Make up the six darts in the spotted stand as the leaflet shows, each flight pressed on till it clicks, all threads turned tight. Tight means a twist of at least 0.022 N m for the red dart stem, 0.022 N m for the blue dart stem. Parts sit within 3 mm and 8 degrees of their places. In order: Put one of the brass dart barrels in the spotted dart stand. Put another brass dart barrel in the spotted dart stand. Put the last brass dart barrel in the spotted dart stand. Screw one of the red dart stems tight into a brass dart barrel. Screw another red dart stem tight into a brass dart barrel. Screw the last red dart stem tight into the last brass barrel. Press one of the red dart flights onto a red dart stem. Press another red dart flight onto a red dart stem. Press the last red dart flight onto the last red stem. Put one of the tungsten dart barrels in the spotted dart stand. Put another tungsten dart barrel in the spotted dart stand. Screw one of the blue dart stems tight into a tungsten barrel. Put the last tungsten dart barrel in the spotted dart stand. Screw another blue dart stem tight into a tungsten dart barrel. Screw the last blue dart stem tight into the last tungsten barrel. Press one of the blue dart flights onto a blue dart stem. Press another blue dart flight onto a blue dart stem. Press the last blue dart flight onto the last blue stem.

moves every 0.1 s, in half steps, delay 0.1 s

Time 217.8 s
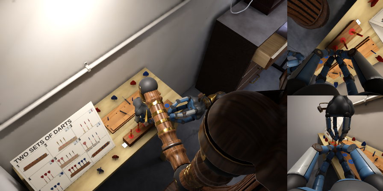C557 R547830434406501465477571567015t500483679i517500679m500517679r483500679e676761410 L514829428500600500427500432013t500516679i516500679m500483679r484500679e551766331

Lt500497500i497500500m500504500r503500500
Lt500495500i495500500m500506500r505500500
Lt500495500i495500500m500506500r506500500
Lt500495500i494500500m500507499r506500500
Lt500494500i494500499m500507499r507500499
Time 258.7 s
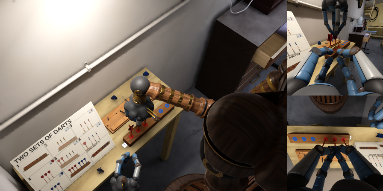C557 R505817419499600498400499499004t500488678i511500679m500511678r488499679e606762400 L497830375518502598570429489023t500521679i522500679m500478679r479500679e567765295

R504502501t500505498i492499496m500494497r508499496
R504500501t500499500i499500500m500499500r501500500
Ri501500500m500501500r499500500
Rt500499499i501500499m500502499r498500499
Rt500498499i502500499m500502499r498500499
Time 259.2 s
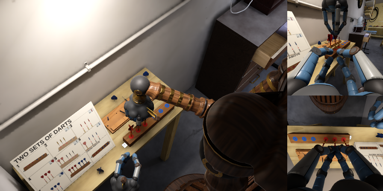C557 R505816420500600498400500499006t500487679i513500679m500513679r487499680e606762400 L497830375518502598570429489023t500521679i522500679m500478679r479500679e567765295

Rt500497500i503500500m500503500r497500500
R503498499t500491500i510500500m500510500r490500500
Rt500490501i512500500m500510501r489501500
R503498499t500494500i508500500r493501500
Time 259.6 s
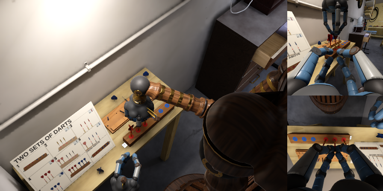C557 R505817419500600498400500499019t500480678i519500678m500519678r481499679e606762400 L497830375518502598570429489023t500521679i522500679m500478679r479500679e567765295

hold
R503496499t500503500i498500500m500498500r503500500
R503486499t500502500i497500499m500496499r503500499
R502474504502498501500t500505498i492500497m500491496r508500496
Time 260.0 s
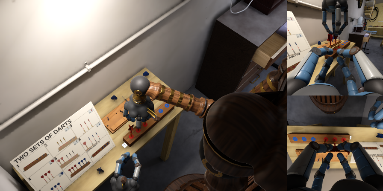C557 R505816419500600498400500499025t500478679i523500678m500523679r478500679e606762400 L497830375518502598570429489023t500521679i522500679m500478679r479500679e567765295

R503464524504492505500t500499500i501500500m501500500r500501500
R502462550505486506500t500503499i497500499m500497499r504500499
R500470580510478510500t500499501i502500502m500503502r498500502
R497480603514472512500t500501500i498500500m500498500r501500500
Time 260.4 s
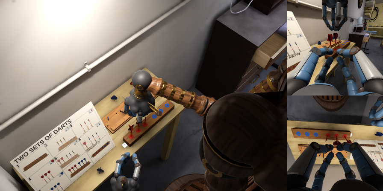C557 R504808430494600503401495488019t500480678i520500677m500519678r482500677e606762402 L497830375518502598570429489023t500521679i522500679m500478679r479500679e567765295

R499490614516470511500t500504498i493500497m500492497r506500497
R498496615519470511500t500499501i500500501m500502501r498500501
R498500615521470512500
R498500615522470510500
